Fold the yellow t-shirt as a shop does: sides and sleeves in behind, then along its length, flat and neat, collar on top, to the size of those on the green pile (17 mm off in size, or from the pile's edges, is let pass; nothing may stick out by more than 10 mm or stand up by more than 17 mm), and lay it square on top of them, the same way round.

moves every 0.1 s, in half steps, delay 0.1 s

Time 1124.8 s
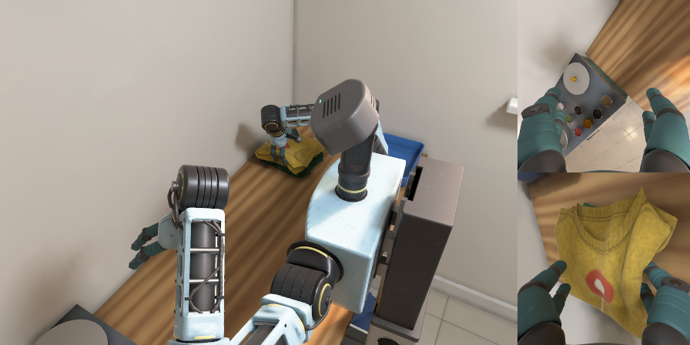C540 R516726560527586543454550427100t519442631i519558631m481558631r481442631e577674531 L454649366461591516592537517112t519566631i519434631m481434631r481567631e479649300

R505498505
R505498505
R505498505
hold
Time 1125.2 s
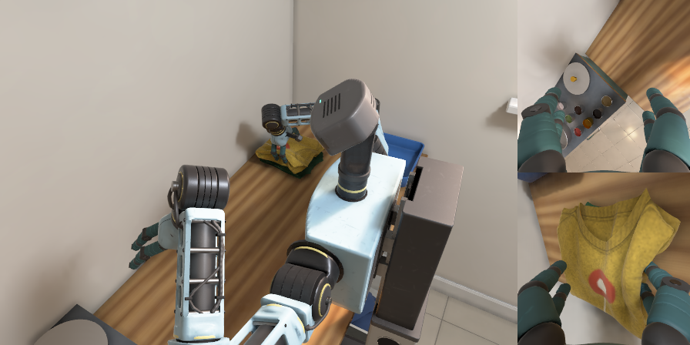C540 R517726561527586543454550427100t519442631i519558631m481558631r481442631e578674531 L454649366461591516592537517112t519566631i519434631m481434631r481567631e479649300

R504498503
R504498503
R505498505
hold
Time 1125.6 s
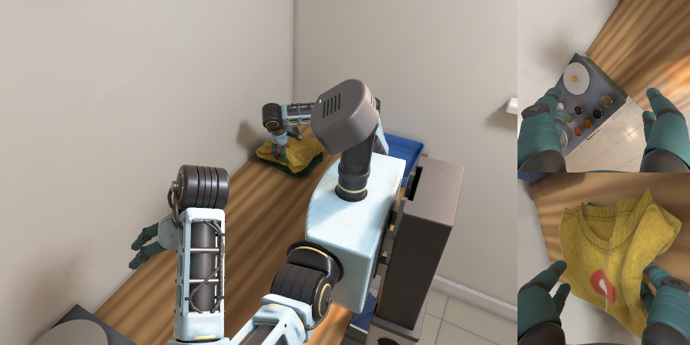C540 R517726561527586543454550427100t519442631i519558631m481558631r481442631e578674530 L454649366461591516592537517112t519566631i519434631m481434631r481567631e479649300

hold
hold
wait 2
R502498502
R504498503
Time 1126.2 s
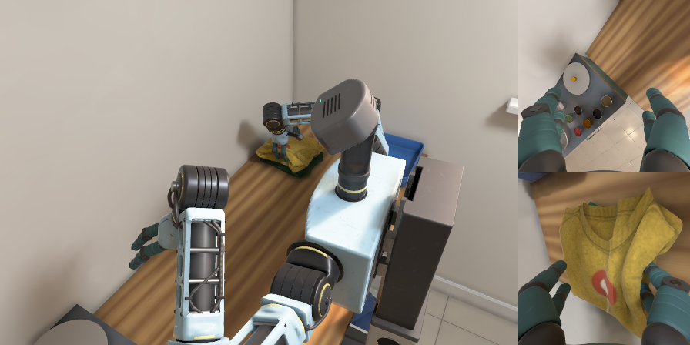C540 R517726562527586543454550427100t519442631i519558631m481558631r481442631e579674530 L454649366461591516592536517112t519566631i519434631m481434631r481567631e479649300

R503498505
R505500505
R505500505
R505500505
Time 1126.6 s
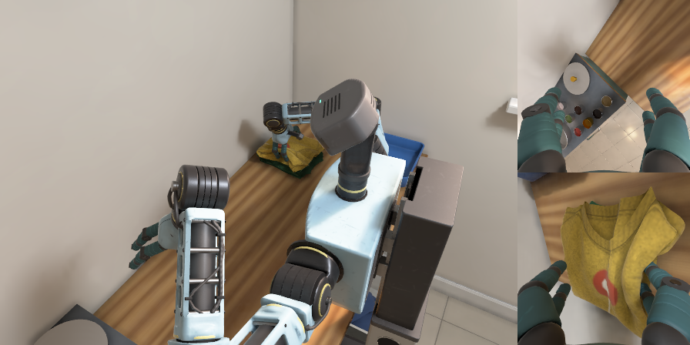C540 R518726563526586543454550427100t519442631i519558631m481558631r481442631e579673530 L454649366461591516592537517112t519566631i519434631m481434631r481567631e479649300

R505498505
R505498505
R505498505
R507500507
